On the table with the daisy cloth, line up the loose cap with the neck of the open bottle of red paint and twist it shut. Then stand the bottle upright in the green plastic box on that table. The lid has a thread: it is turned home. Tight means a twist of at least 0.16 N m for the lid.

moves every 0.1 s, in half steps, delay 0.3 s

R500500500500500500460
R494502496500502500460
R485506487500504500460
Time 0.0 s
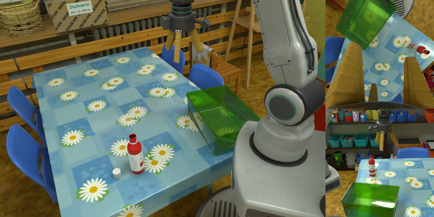C536 R514592452500600500471500404101e554512402

R468514472500508500500
R449520457500514500460
R437526444500516500463
R428530436500518500500
R424532432500520500500
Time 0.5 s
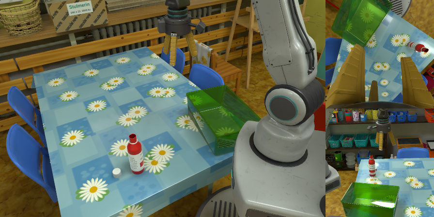C536 R509594447500600500467500406086e552512401

R424532432500522500500
R424530432500522500500
R424532434500520500500
R424532434500520500500
R424530434500522502500
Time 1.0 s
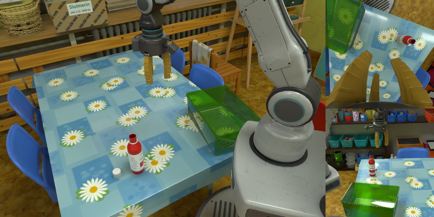C536 R489602429500600500449500414054e541515397

R424530432500522502500
R424532432500520502500
R426536434500520500500
R428542438500520500500
R435556444500518502500
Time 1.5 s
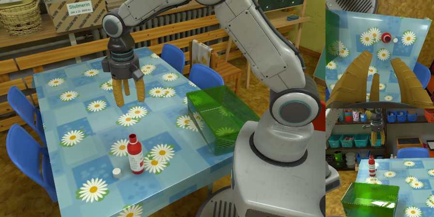C536 R467611410500600500433500426054e526522391

R445570449500516502500
R460584460500514502500
R474596471500510502500
R489602485500506502500
R504604496
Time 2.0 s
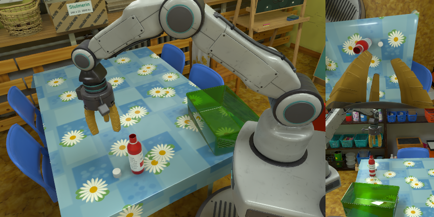C536 R449629392501600500420501440054e508540383

R512598501500502502500
R512590503
R510570505
R508546504
R504522502
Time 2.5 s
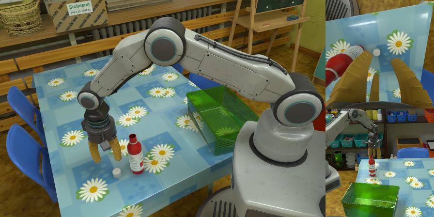C536 R449657390500600500418500442054e500554383

R502506502
hold
hold
hold
hold
hold
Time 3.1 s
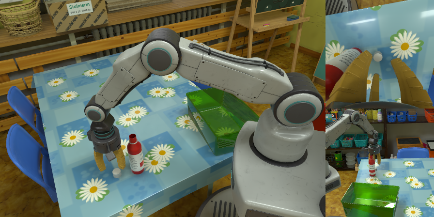C536 R450664391500600500418500442054e499558384

R502500502
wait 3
R502510502
R504524502
R506542502
R506552502
R504546502
R502530502500500500460
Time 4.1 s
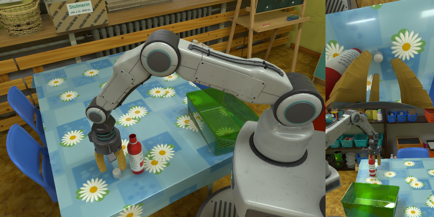C536 R451667391500600500418500442054e498560384

R500518502500500500460
R500510502500500500460
hold
R502500500500500500460
R502500500500500500460
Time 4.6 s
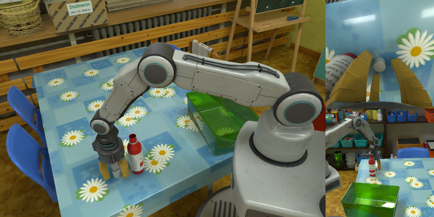C536 R451677391500600500418500442054e496567384

R500500500500500500466
hold
hold
hold
hold
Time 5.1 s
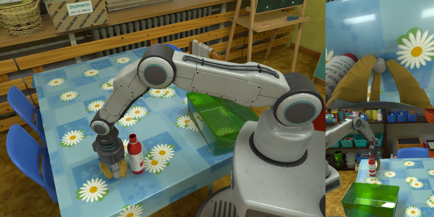C536 R451677391500600500418500442027e496568384

R500488500
R498472500
R496446500
R494424498500496500500
R494412498500478500500
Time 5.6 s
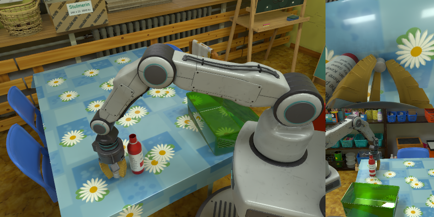C536 R451676391500600500418500442026e496566384

R494412498500454500500
R494424498500428500500
R494436498500410502500
R494442500502402504500
R496446500502400506500
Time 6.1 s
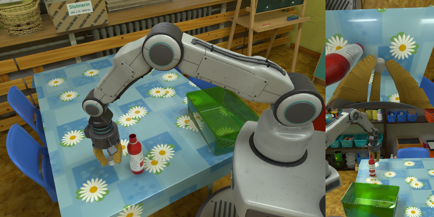C536 R449656390500600500430500429026e501553383

R496448500504400506500
R496448498506400508500
R498450500509400512500
R502452502513400513500
R510460503515400511500
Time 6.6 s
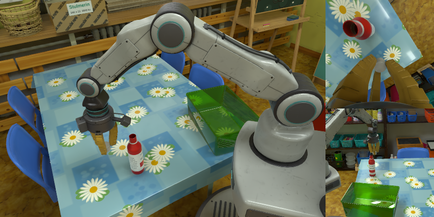C536 R447639390494600501524502403026e507541382

R520470505516400507500
R533480508518402505500
R545490509520402503500
R555498511522402503500
R559504513522402503500
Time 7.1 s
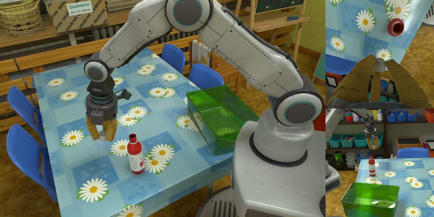C536 R449629390483599502588516456026e514531381

R563508514524402501500
R563508514524404499500
R559506513524410499500
R551506511522422499500
R537506510516444499500
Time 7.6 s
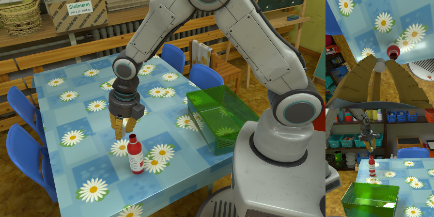C536 R464628393477597504586518548026e524522382

R522504507510466497500
R510502503504484498500
hold
hold
R490508505
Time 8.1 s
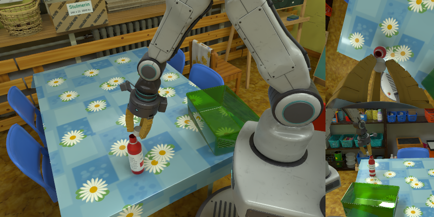C536 R476630395475597506539505592026e530518383

R482516507
R480516507
R482512505
R486508505
R488504505
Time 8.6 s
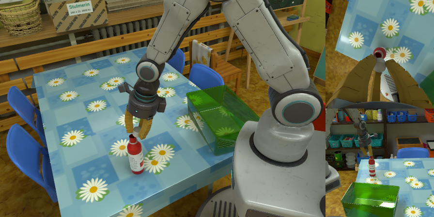C536 R474632396475597506539504592026e528519383

R490502503
R492504502
R496506502498500494500
R498504502497500486500
R500504502495500478500
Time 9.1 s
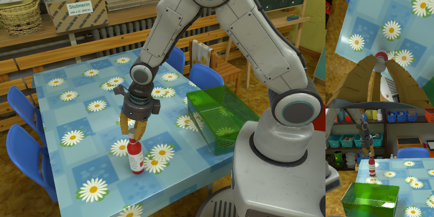C536 R471634397475597506539504592026e525522384

R502506502495500474500
R502504500495500476500
R500504500495500478500
hold
hold
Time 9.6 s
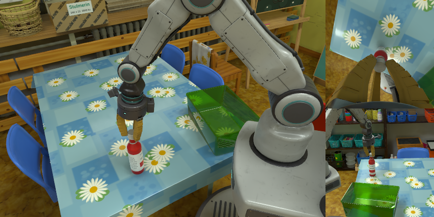C536 R470635397490599502539502592026e521526385

R502500502500500500500
hold
hold
R500510500
R500518500500504500500
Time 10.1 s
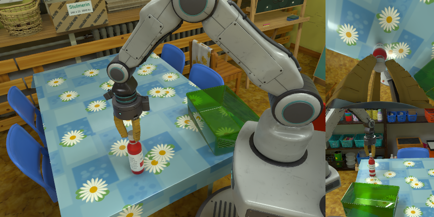C536 R470636397500600500539500592026e517529386

R500514500500524500500
R500508502500548500500
R500508502500574500500
R500508502500594500500
R500510502500602500500
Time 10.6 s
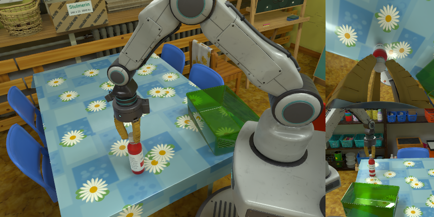C536 R470638397500600500551500586027e516530386

R500510502500602500500
R500512502500602500500
R500512500500604500500
R500512500500604500500
R502514502500604500500
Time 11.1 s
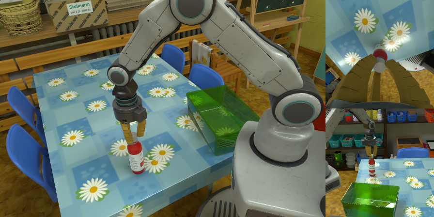C536 R470638397500600500597500524027e516531386

R502514502500604500500
R502514502500604498500
R500514500500602498500
R500514500500602500500
R502514502500604500500
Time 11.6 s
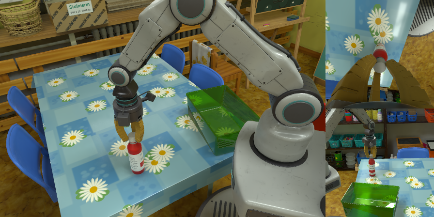C536 R470638397499600500567501426028e516531386

R502514502500604498500
R500514502500604498500
R502514500500604500500
R502514500500604500500
R500512502500602500500
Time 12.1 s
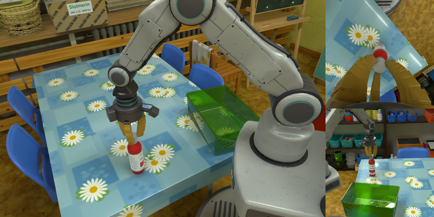C536 R470639397500600500486500401028e516531386

R500512502500602498500
R500512502500602498500
R502512500500586500500
R502512500500566500510
R502504502500538500500
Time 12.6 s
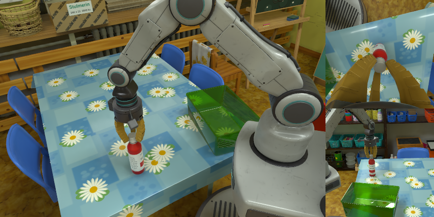C536 R470639397500600500406500465028e516531386

R500498502
R500498502
hold
hold
hold
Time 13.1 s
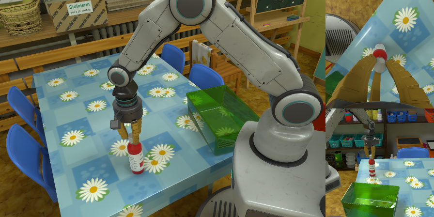C536 R470639397500600500400500505031e516531386

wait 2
R502478500500500500481
R502462500500500500474
R500472502
R500492502
hold
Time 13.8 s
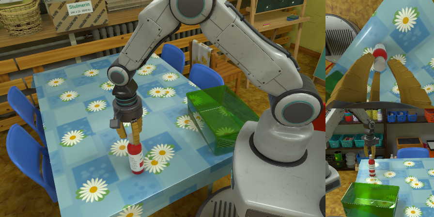C536 R470637397500600500400500505039e517530386

hold
hold
R500502500
R502514500
R504524500500502500500
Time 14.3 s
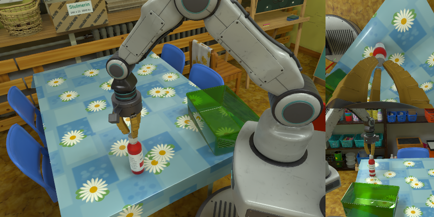C536 R470633397500600500400500505015e519528386

R504524502500510500500
R506522502500520500500
R506526500500532498500
R506528500498542496505
R506528500498556496500
